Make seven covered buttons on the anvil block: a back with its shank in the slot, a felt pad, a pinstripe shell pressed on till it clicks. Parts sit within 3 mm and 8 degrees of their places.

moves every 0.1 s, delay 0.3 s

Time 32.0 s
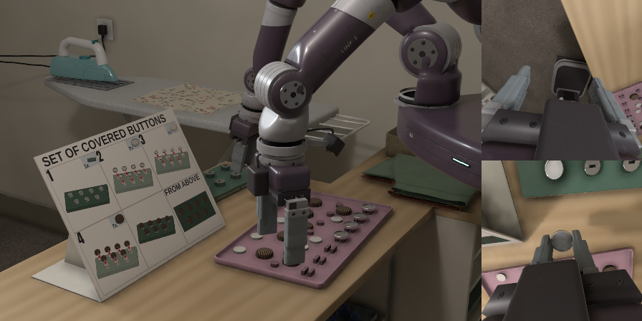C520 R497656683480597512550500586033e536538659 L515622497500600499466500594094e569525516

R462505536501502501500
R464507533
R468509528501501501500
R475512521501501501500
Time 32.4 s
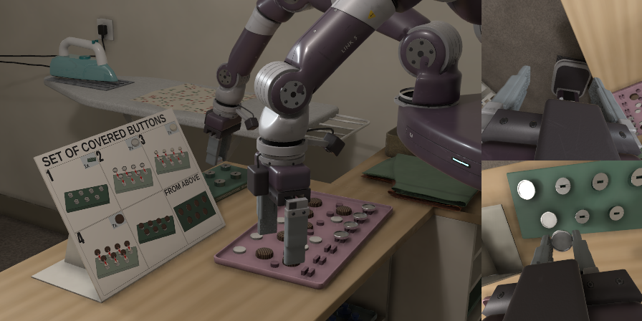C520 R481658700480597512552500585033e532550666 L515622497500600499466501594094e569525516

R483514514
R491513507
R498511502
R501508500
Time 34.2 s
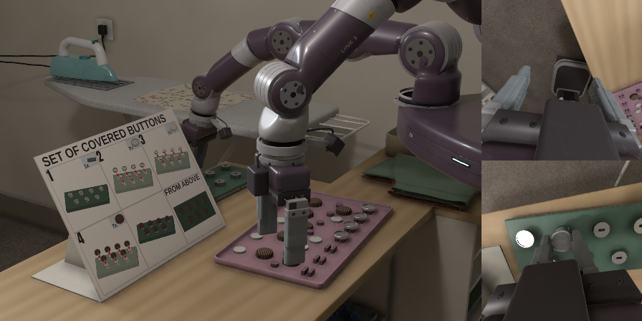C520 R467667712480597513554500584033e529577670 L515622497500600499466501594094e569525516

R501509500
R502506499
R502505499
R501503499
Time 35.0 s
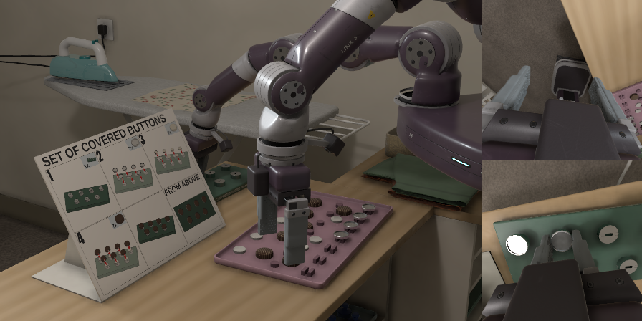C520 R468675712480597513554500584033e529586670 L515622497500600499466501594094e569525516

R502500499500501500500
hold
hold
R502500499500500500514
hold
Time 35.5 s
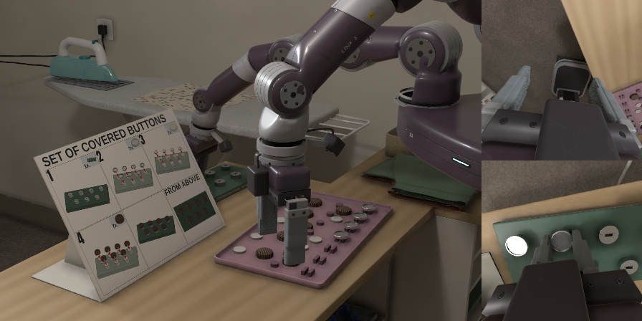C520 R468675712480597513554500584033e529587670 L515622497500600499466501594094e569525516

hold
hold
R501496499
R501487499
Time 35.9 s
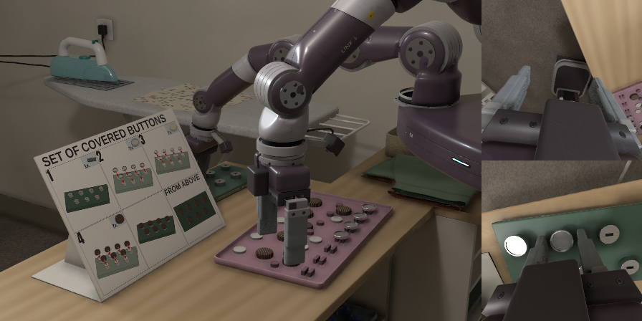C520 R468676712480597513554500584047e529587670 L515622497500600499466501594094e569525516

R503478498
R511474491499499499500
R522476481
R533481471499499498500
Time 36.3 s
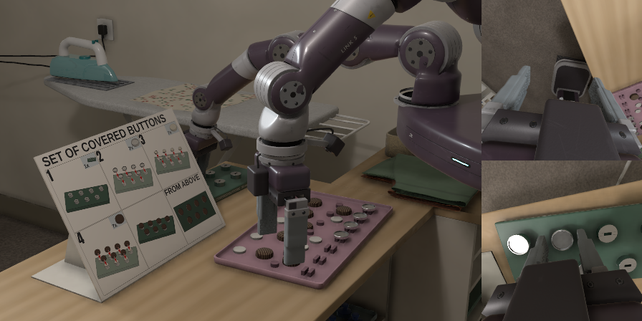C520 R467673712480597513554500584047e529585670 L515622497500600499466501594094e569525516

R541485464498499497500
R544489461497499496500
R545492460497499496500
R545495461497499496500
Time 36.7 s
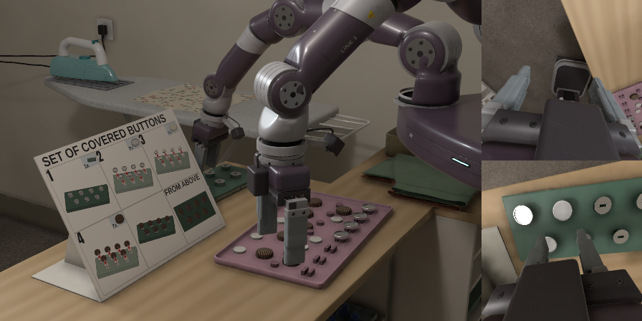C520 R480664701481598512553500585047e530558668 L515622497500600499466501594094e569525516

R544496461
R544497461498499497500
R545497460497499496500
R545498460497499496500
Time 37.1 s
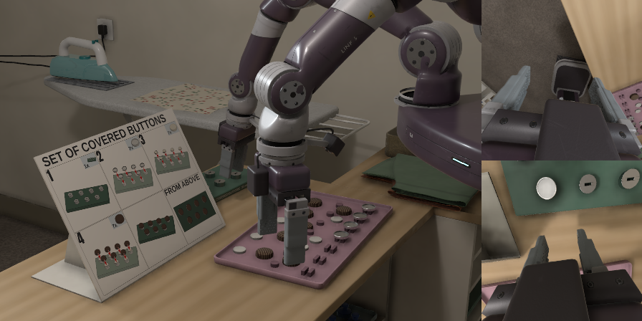C520 R495662687485598509552500585047e533547664 L515622497500600499466501594094e569525516

R545499461497499496500e501487487 Le499502500
R545500461498498496500
R544501460498498497500
R544502460498499497500
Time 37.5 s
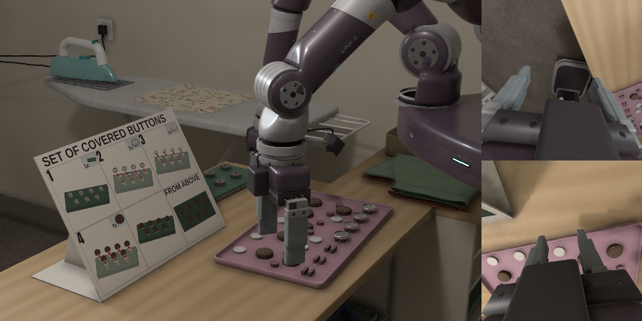C520 R513661670489599506551501586047e536539658 L515622497500600499466501594094e569525516

R545503461497499497500
R545504461497499496500
R544505462498499497500
R541507465498499497500
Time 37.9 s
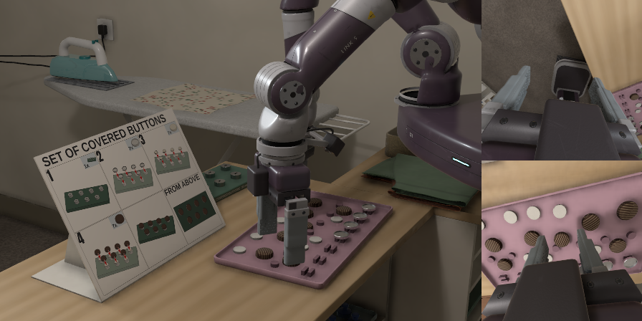C520 R531662653493600504550500587047e537536651 L515622497500600499466501594094e569525517

R536509469498499497500
R529512476499499497500
R521515484499499497500
R511514491
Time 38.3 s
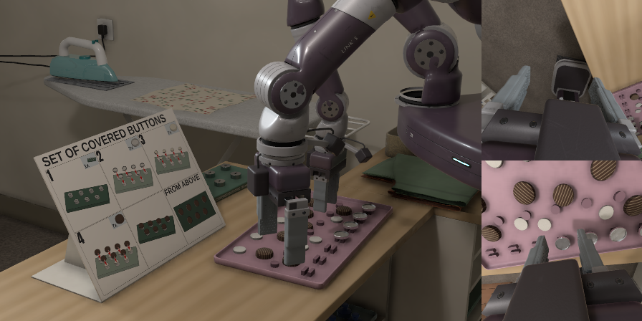C520 R548665638497600501548500588047e534540642 L515622496500600499466501594094e569525517

R505512497
R502508500
R501504500
hold
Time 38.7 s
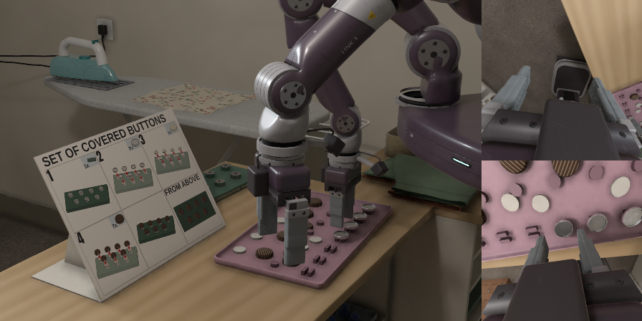C520 R555671632500600500547499588047e531549634 L515622496500600499466500594094e569525516

hold
hold
hold
R500500501
hold
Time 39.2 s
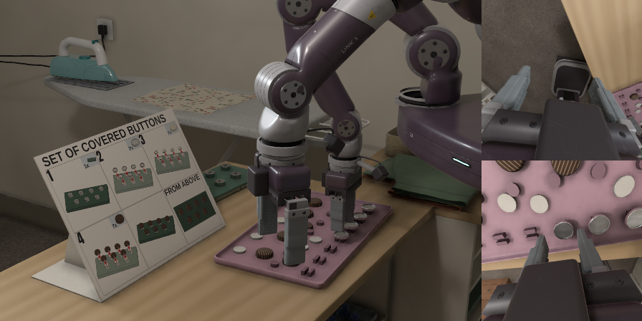C520 R555673632500600500547500588047e530552634 L515622496500600499466500594094e569525516

R500500501
hold
hold
hold
R501508501
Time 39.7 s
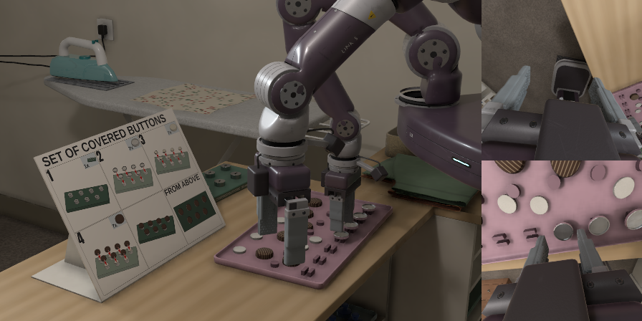C520 R554673632500600500547500588047e530552635 L515622496500600499466500594094e569525516

R502516502
R502516502
R501510501
R501505500
R502502500
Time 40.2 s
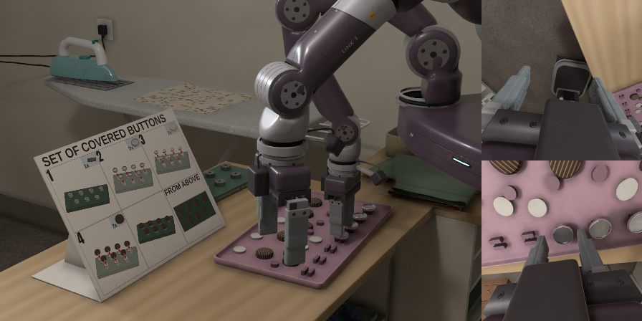C520 R554676632500600500547500588047e529556636 L516622496500600499466500594094e569525516

hold
hold
R500499500500500500479
hold
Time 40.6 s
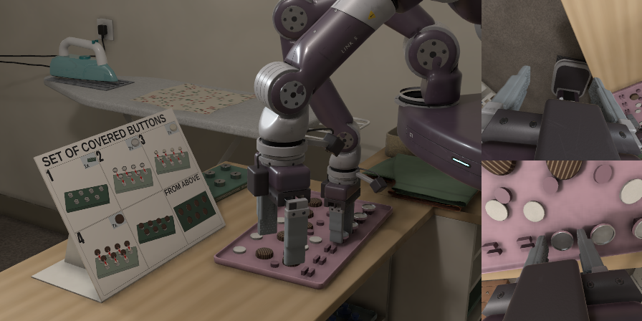C520 R555680633500600500547500588047e528559636 L515622496500600499466500594094e569525517

hold
hold
R501498500500500500492
R501489500
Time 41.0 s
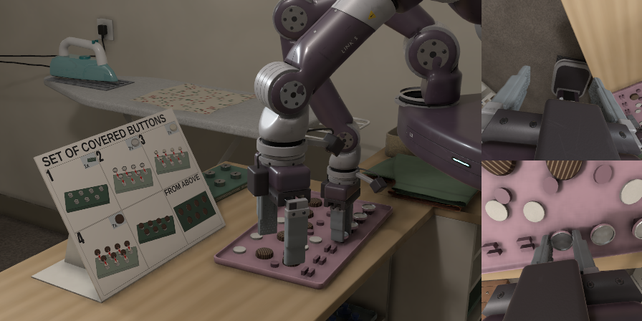C520 R554680633500600500547500588033e528559636 L515622496500600499466500594094e569525516

R500478501
R494471507500501500500
R487468515
R476471527500501500500
R467476536500502500500
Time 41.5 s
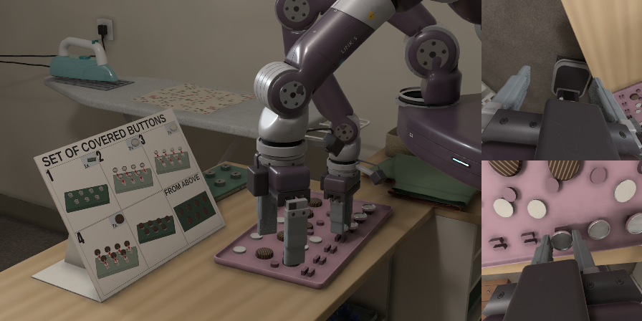C520 R553672634500600500548500588033e531550637 L515622496500600500466500594094e569525516

R462482541
R461486542501502500500
R461489542501502500500
R460491542501502500500e500496520 Le501501500
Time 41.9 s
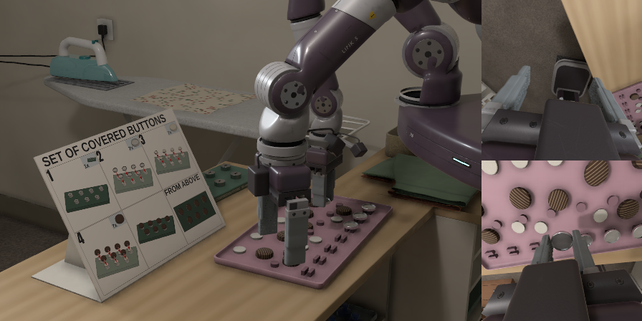C520 R543662645500600499549501587033e536538646 L516622496500600500466500594094e569525516

R461493542500502500500
R461495544500502500500
R461497544501502501500
R461498543501502501500
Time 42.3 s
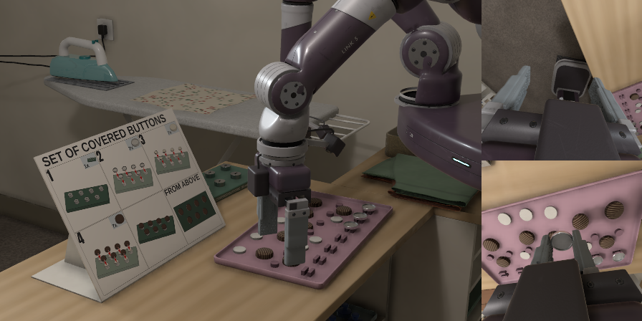C520 R527658663500600500552500586033e539534655 L516622496500600500466500594094e569525516

R461499543501502500500
R461500543501502500500
R462503542501502501500
R463505542501502501500
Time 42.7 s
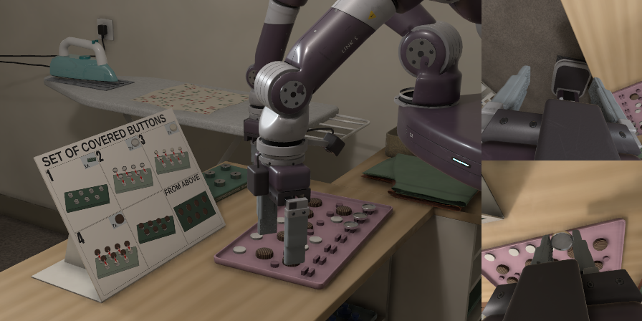C520 R511657682500600499554501584033e537538663 L515622497500600499466501594094e569525517

R465507539501502501500
R469508534501502501500
R476512526501502501500
R484514518
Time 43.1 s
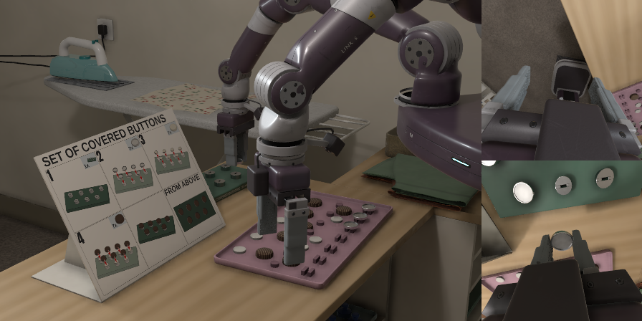C520 R495658700501600499556500583033e534551670 L515622497500600499466501594094e569525517

R492514509
R498512503
R501508500
R502504499
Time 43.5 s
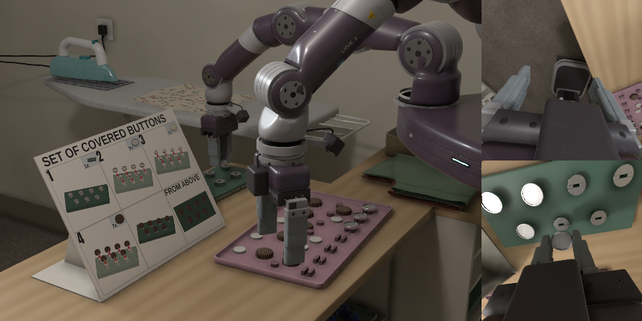C520 R485664710501600499558500581033e532569674 L515622497500600499466501594094e569525516

R501501499
hold
hold
hold
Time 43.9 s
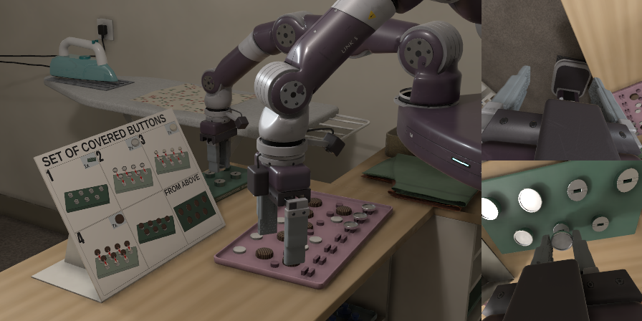C520 R485667711500600499558500581033e531574674 L515622497500600499466501594094e569525516

hold
hold
R502497498
hold
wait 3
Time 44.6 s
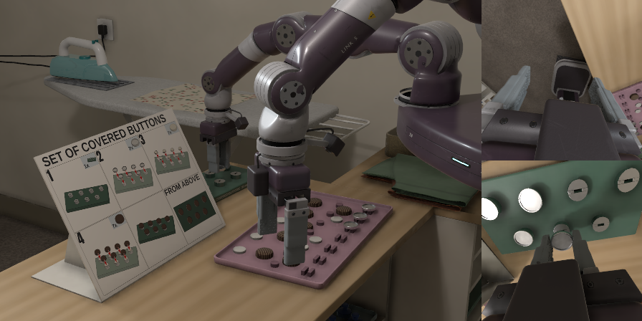C520 R485667710500600500558500581033e531574674 L515622497500600499466501594094e569525516

R502508499
R502516499
R501515499
R501509499
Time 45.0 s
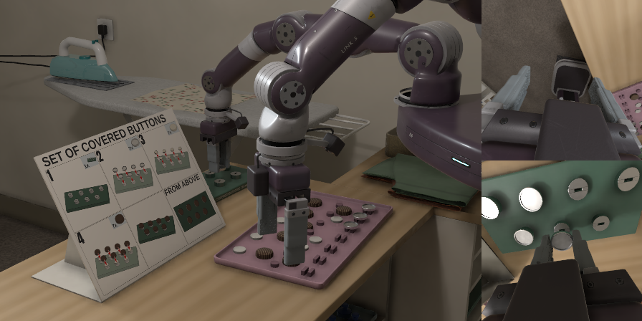C520 R485668710500600499558500581033e531575674 L515622497500600499466501594094e569525516

R501506499
R502505499
R502504499
R501503500
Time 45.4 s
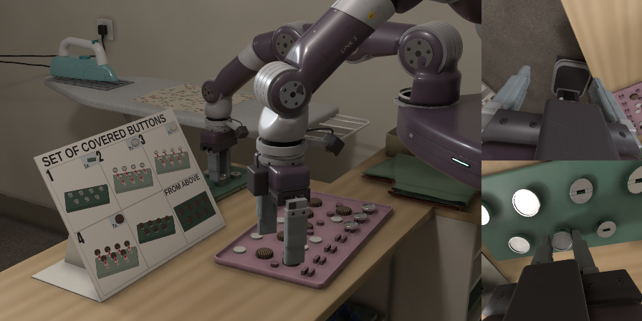C520 R485673710500600499558500581033e531580674 L515622497500600499466501594094e569525516

R501501500
hold
R502500499501501500500
hold
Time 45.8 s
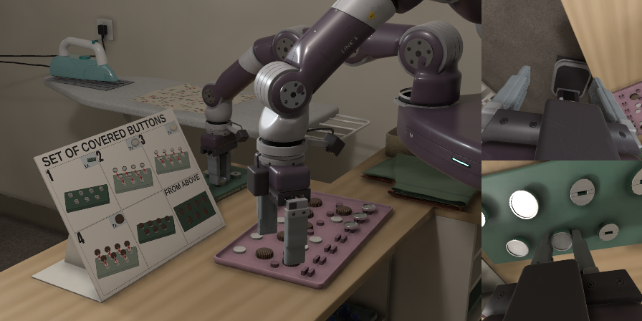C520 R485675710500600499558500581033e532582674 L515622497500600499466501594094e569525516

R502500499500500500500
hold
hold
R501500499500500500514
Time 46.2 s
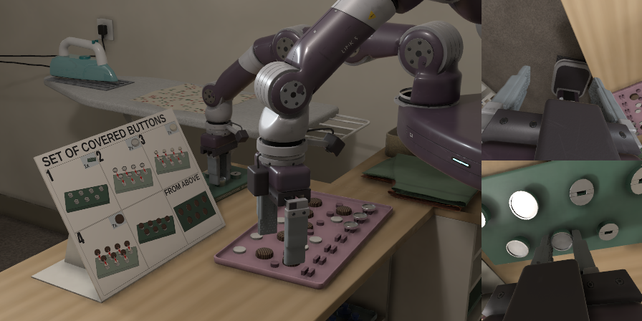C520 R485675710500600500559500581033e532582674 L515622497500600499466501594094e569525516

hold
hold
hold
R502496499
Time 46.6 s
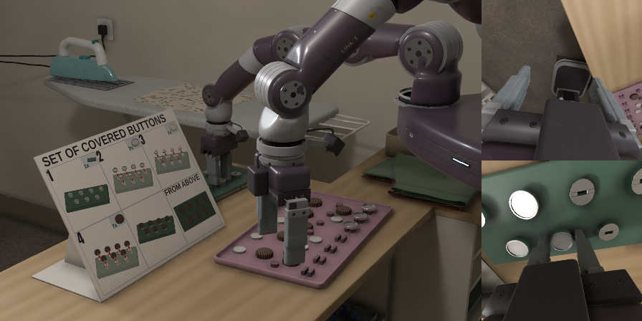C520 R485675710500600500558500581047e532582674 L515622497500600499466501594094e569525516

R502488499
R503478498
R511475492
R522478483500499500500
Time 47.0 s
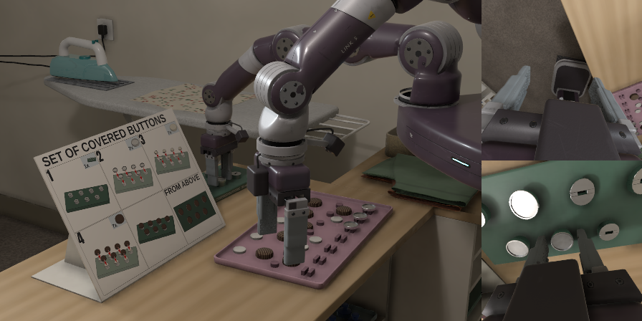C520 R485675710500600500558500581047e532582674 L515622497500600499466501594094e569525516

R532482474500498500500
R539486468
R543490465499498499500
R544493465499498499500
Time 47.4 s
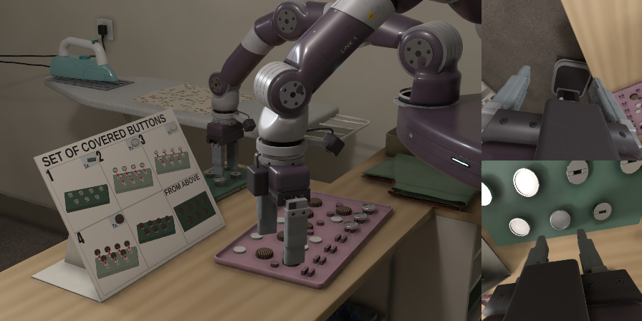C520 R491666705499600501558500582047e532566674 L515622497500600499466501594094e569525516

R544495465499498499500e507471492 Le499502500
R543496465499498499500
R544497465499498499500
R544498465499498500500
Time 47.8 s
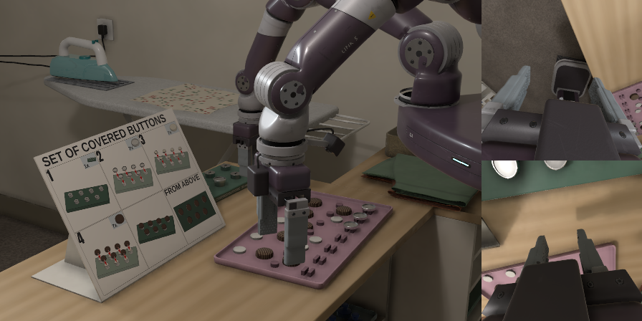C520 R508663691499600501556500583047e536548670 L515622497500600499466501594094e569525516

R544499465500498500500
R543499465500498499500
R543500465499498499500
R543502466499498499500
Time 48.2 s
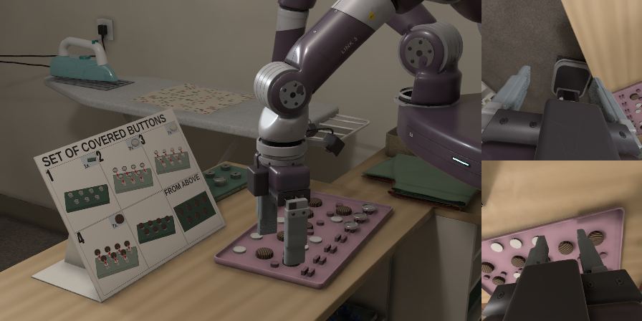C520 R526662676499600500553500585047e539539666 L515622497500600499466501594094e569526517

R544504466500498500500
R543504466500498500500
R539506468499498500500
R535508472499498500500e490521497 Le500501500
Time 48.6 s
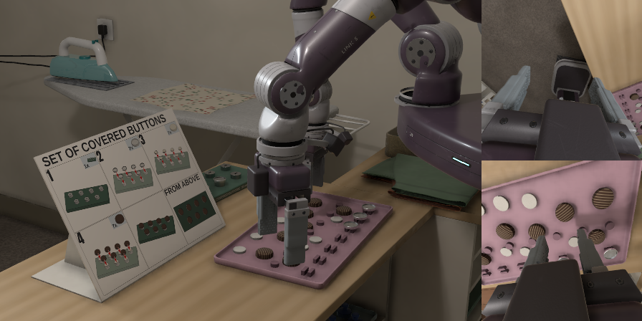C520 R543663661500600500551500586047e541537663 L515622497500600499466501594094e569526517

R528511479
R520513485500499500500
R511513492
R504511497
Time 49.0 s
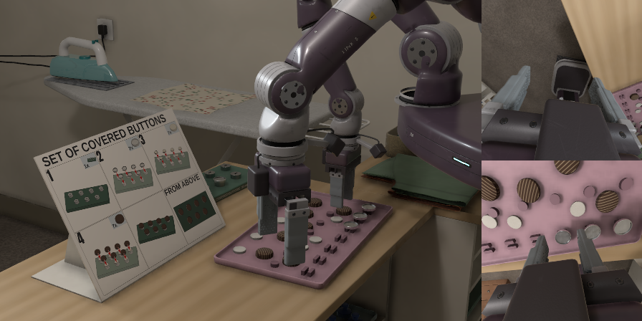C520 R558667649500600500548500588047e539544660 L515622496500600499466500594094e569526517

R502507499
R501504500
hold
hold
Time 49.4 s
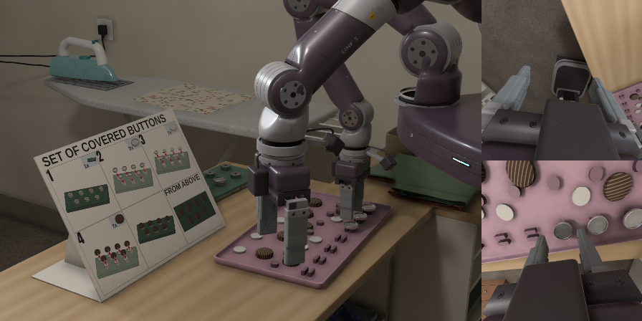C520 R562672646500600500548500588047e536553660 L515622497500600499466501594094e569526517

hold
hold
hold
R500500500
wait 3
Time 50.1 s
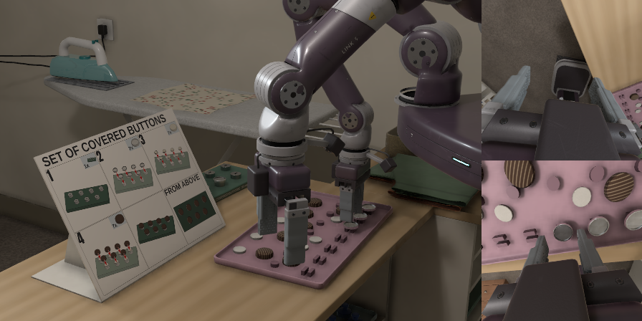C520 R562673646500600500548500588047e536554660 L515622497500600499466501594094e569526517

R502508501
R503516502
R502515501
R501509500
